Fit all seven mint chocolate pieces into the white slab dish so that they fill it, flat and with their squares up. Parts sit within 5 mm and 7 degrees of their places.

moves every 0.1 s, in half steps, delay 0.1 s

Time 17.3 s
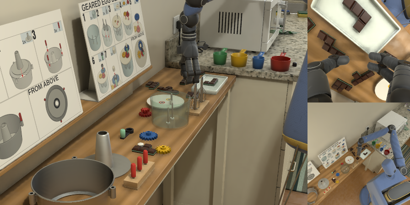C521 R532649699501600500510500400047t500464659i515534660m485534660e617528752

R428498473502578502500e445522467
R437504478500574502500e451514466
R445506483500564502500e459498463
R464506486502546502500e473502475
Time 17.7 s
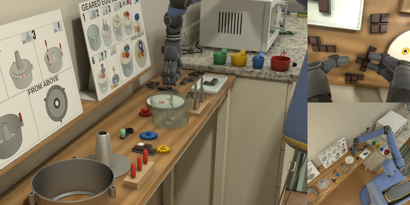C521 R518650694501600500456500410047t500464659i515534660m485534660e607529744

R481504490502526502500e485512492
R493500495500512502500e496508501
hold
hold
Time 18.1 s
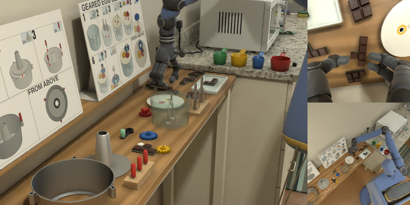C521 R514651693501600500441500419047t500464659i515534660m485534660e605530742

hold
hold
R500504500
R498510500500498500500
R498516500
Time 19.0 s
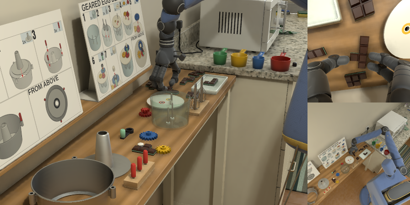C521 R514655693500600500442500419047t500464659i515534660m485534660e604533743

hold
Rt500503500i500496500m500496500
Rt500509500
Ri500495500m500495500
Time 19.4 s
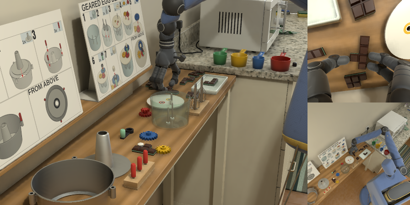C521 R514656693500600500442500419042t500467659i515532660m485532660e604533743

Ri500495500m500495500
Rt500500498i500499499m500499499
Rt500501498i500497499m500497499
Rt500504497i500496498m500496498
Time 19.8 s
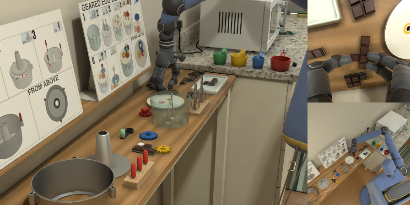C521 R514655693500600500442500419039t500469659i515531660m485531660e604533743

hold
Rt500505498
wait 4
R502492498
R506486499500506502500
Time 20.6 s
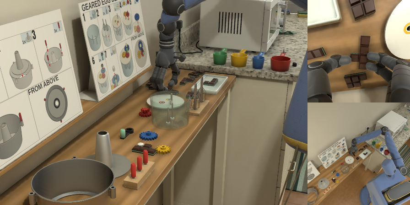C521 R514655693500600500442500419038t500469659i515530660m485530660e604533743

R514480500500516502500
R533478504500534500500
R547478508500550500500
R562480514500562500500e546484530
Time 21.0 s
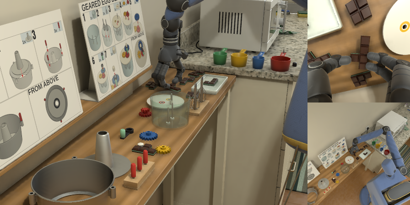C521 R520651695499600500425500434038t500469659i515530660m485530660e610532749

R568480516500568500500e554466525
R574478515500572500500e557478533
R576482515500572498500e556502543
R575488517500572498500e556514547
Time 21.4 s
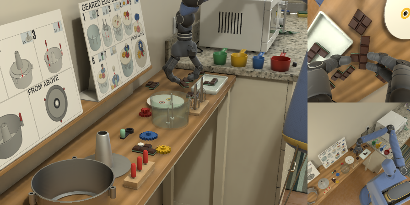C521 R535648698499600500402499479038t500469659i515530660m485530660e622528756

R571494517500572498500e555498535
R566500514500568500500e551480522
R556502509500558500500e545486519
R539502505500540498500
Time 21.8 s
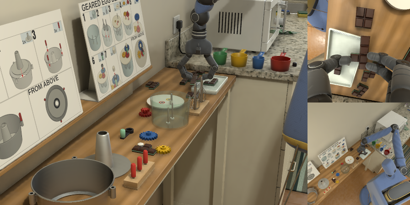C521 R549648702499600500404499526038t500469659i515530660m485530660e633525761

R521500505500524498500
R508500501
hold
R499496496500500500500
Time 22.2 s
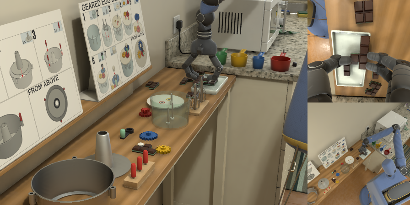C521 R552648703500600500407500537038t500469659i515530660m485530660e635526763

hold
hold
hold
R501500496
R501502494
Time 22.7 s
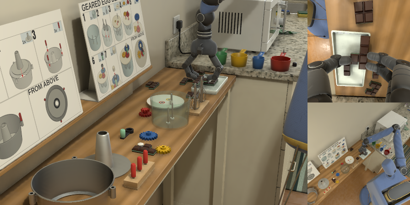C521 R552648702499600500407500537038t500469659i515530660m485530660e635527763

R501504494
R499504494
R499506496
R499506496
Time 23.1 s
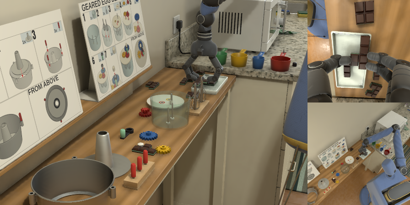C521 R552650702499600500407499537038t500469659i515530660m485530660e634527763

R501508496
R501508496
R502506498
R500504498
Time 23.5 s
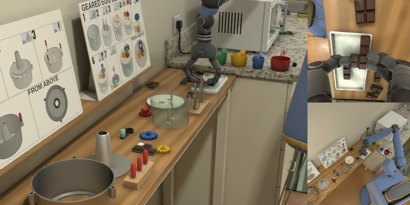C521 R552652702500600500407500537038t500469659i515530660m485530660e634529763

R500502498
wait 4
Rt500503499i500498499m500498499
Rt500499500i500499500m500499500
Rt500498500i500502500m500502500
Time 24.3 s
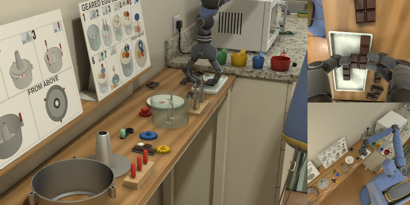C521 R552652702499600500407500537039t500469659i515530660m485530660e633529764

Rt500497500i500503500m500503500
Rt500497500
hold
hold
hold
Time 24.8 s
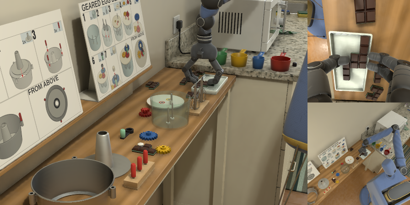C521 R552652702499600500407499537045t500466659i515533660m485533660e634529764

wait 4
R500494498
R500490500
R500484512500504500500
R498482529500508500500t500502500i500496500m500496500
R494484561500512500500t500510500i500495500m500495500e530498514
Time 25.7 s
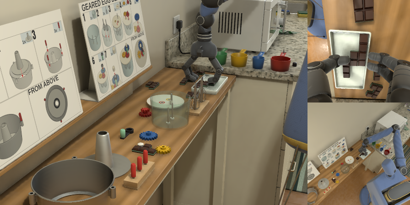C521 R551650705499600500408499539044t500466659i515533660m485533660e636528764

R489490592500516500500t500507500i500495500m500495500e539502521
R485494619500520500500i500495500m500495500e544510527
R484496631500524500500t500502500i500495500m500495500e542516527
R486498627502522500500m500495500e533518522
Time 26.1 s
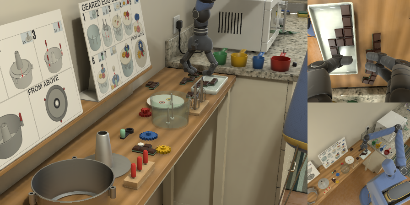C521 R549649728500600499414500552031t500473659i515526660m485526660e645529769

R490500610502520500500t500502499i500497500m500497500e522518517
R492506578502516500500t500500499e512516513
R494508547502510500500t500501500
R497510521504504499500t500500499i500499500m500499500
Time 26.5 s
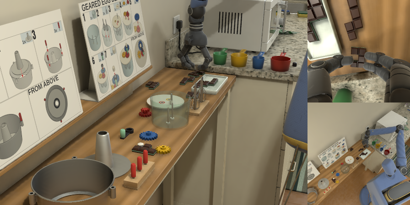C521 R547650747500600499421501561026t500474658i515523660m485523660e648532772

R499506504t500499500m500500501
Rt500501500m500500501
Rm500501500
Rm500500499
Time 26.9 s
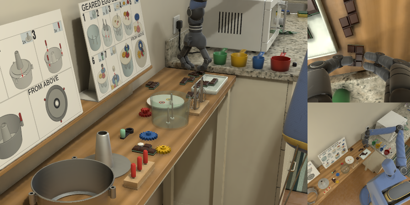C521 R547651748500600500421500562025t500475658i515523660m485524660e648533772

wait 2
R500502498
R500508500500500502500
R500514500
R500514498
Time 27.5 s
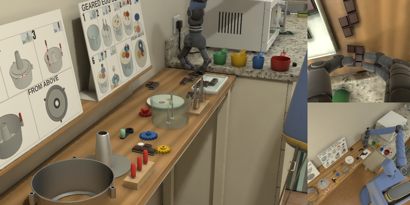C521 R547653748500600500421500562025t500476658i515523660m485523660e648534773

R499512496
R499508496
R500504498
hold
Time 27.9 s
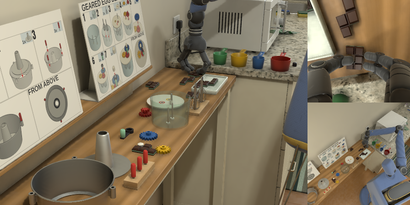C521 R547655748500600500421500562025t500476658i515523660m485523660e647536773

hold
Rt500504500i500496500m500496500
Rt500507500i500494500m500493500
Rt500501500i500499500m500499500
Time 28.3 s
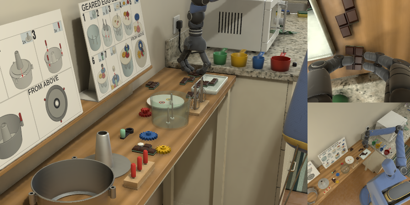C521 R547656748499600500421499562019t500479658i515520660m485520660e647536773

Rt500501500i500498500m500498500
Rt500498500
Rt500501499i500498499m500498499
Rt500502500i500497500m500497500
Rt500505500i500495500m500496500
Rt500500501i500500501m500499501
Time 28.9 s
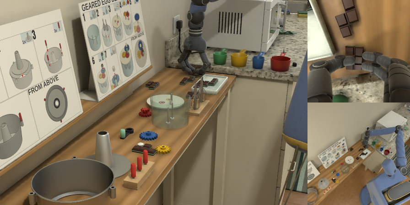C521 R546655748499600500421499561016t500480658i515518660m485518660e647536773

Rt500501499i500499499m500500499
Rt500503497i500498498m500498498
Rt500505497i500497498m500497498
hold
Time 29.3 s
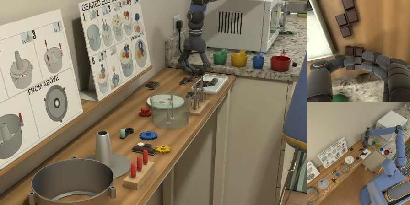C521 R546655748499600500421499561015t500480659i515518660m485518660e647536773

Ri500496499m500496499
hold
Ri500496498
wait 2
R499492496
R501484496
R501470490500492500500
R504462481500482500500e503476490
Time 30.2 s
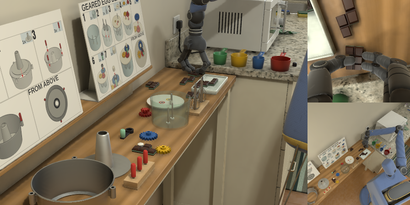C521 R547654748499600500421499561015t500480659i515518660m485518660e648534773

R505462461500462498500e498468484
R508470438500442498500e492468481
R510482416500428500500e485472480
R512490402500420500500e481474478
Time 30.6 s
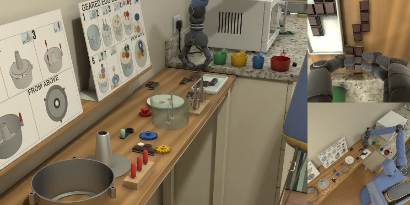C521 R548647738500600500406500533015t500480659i515518660m485518660e647527769

R515496393498416498500e475478477
R515498391498414498500e468478474
R516498389498416498500e466478472
R516498389498416500500e466478470
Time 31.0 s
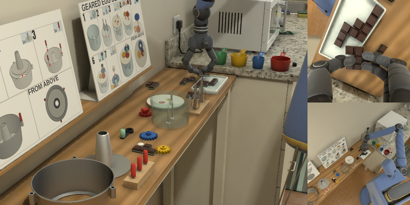C521 R551647717500600500404500473015t500480659i515518660m485518660e640521762

R515498391498416500500e464480466
R513498396498416500500e461480465
R513500410498422498500
R511502428498434498500
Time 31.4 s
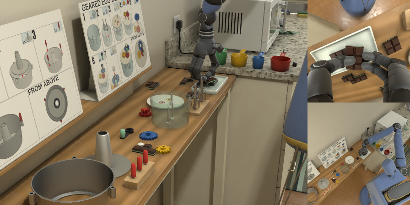C521 R554647695500600500437500423015t500480659i515518660m485518660e632515755

R506502451498454500500
R502500471500472500500
R502500488500488500500
hold
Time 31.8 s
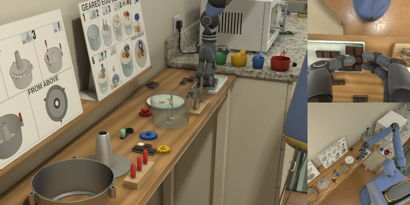C521 R555648686500600500463500407015t500480659i515518660m485518660e629515752

R500498498
hold
hold
hold
R502502498
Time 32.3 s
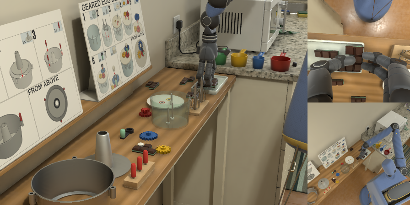C521 R555648686500600499463499407015t500480659i515518660m485518660e629515752

R504506499
R502508500
R502508498
R499510496e496506501
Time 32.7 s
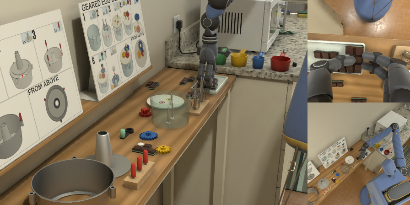C521 R556650686500600499463499407015t500480659i515518660m485518660e629516753

R499510496e496506501
R499506496e496506502
R502504498e499508504
Re499506504
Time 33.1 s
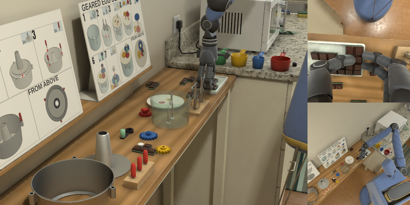C521 R556652686500600499463499407015t500480659i515518660m485518660e628517752

R500500498
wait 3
Rt500504498i500497499m500497499
Rt500501499i500499499m500499499
Rt500499500i500501500m500501500
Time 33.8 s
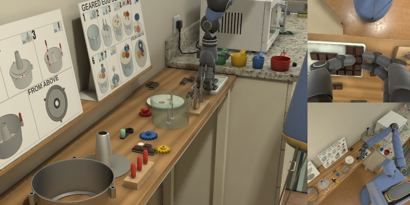C521 R556652686500600499463499407015t500480659i515518660m485518660e628517753

Rt500498500i500502500m500502500
Rt500497500i500504500m500504500
hold
hold
